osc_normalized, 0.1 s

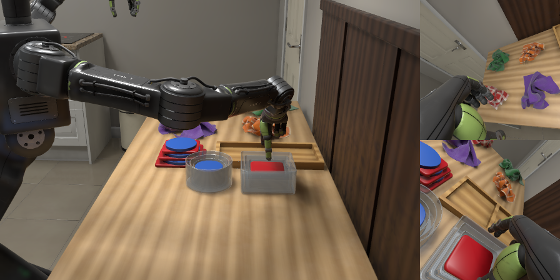R 610 -260 114, 4 -1 -100, 49 87 1, 90, tips 15 -6 125, 24 100 126, 6 99 126, -10 40 66, -22 39 59. L 398 371 445, 0 0 -100, -100 0 0, 55, tips 15 -12 124, 21 -82 126, 4 -82 125, -12 -83 122, -27 -84 109. Base. Camera -47 -1216 591, 41 83 -37, 90 -44 0

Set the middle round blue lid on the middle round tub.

[0.000, 0.000, 0.000, 0.000, 0.000, 0.000, -0.90, 0.000, -0.015, -0.003, 0.000, 0.019, -0.006, 0.000, 0.007, -0.003, 0.000, 0.000, 0.000, 0.000, 0.000, 0.000, 0.000, 0.000, 0.000, 0.000, 0.000, 0.000, -0.14, 0.000, 0.000, 0.000, 0.000, 0.000, 0.000, 0.000, 0.000, 0.000, 0.000, 0.000, 0.000, 0.000, 0.000, 0.000, 0.000, 0.000, 0.000]
